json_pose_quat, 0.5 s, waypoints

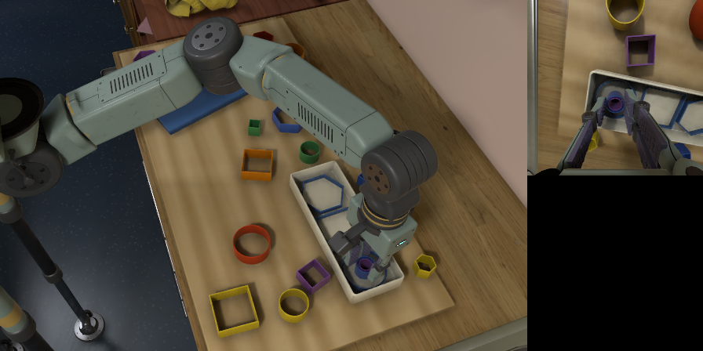R 696 -342 958, 0 0 -100, -24 97 0, 29. Base. Camera 402 -672 1727, 21 56 -80, 94 -34 1
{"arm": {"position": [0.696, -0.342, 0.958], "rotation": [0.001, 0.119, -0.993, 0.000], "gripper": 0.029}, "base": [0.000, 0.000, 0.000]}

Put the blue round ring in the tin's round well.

{"arm": {"position": [0.696, -0.342, 0.957], "rotation": [0.001, 0.119, -0.993, 0.001], "gripper": 0.044}}
